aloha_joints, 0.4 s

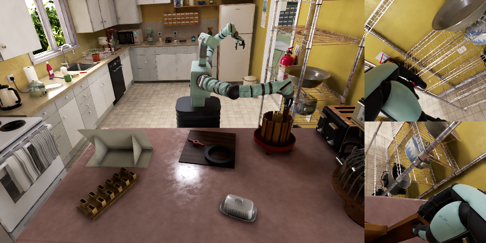R joints 71 82 -57 65 144 -84 -22, 546 -449 243, 1 0 -100, 72 69 1, 6, tips 12 29 104, 19 47 105, 5 49 105. L joints 102 100 -48 114 146 -133 104, 359 351 457, 0 1 -100, -96 -29 0, 39, tips 13 -4 105, 13 -75 105, 5 -36 62. Torso joints 319. Base. Camera 9 -1720 879, -9 86 -50, 100 8 -5
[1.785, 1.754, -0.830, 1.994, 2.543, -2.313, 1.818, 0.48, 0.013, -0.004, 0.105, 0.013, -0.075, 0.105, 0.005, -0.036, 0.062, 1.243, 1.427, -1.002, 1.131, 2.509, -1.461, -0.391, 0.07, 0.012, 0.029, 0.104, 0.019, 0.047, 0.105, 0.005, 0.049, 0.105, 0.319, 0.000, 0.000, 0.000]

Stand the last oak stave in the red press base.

[1.783, 1.751, -0.831, 1.991, 2.538, -2.311, 1.815, 0.48, 0.013, -0.004, 0.105, 0.013, -0.075, 0.105, 0.005, -0.037, 0.062, 1.153, 1.522, -0.978, 1.245, 2.500, -1.328, -0.397, 0.00, 0.014, 0.045, 0.098, 0.017, 0.036, 0.100, 0.005, 0.043, 0.102, 0.319, 0.000, 0.000, 0.000]
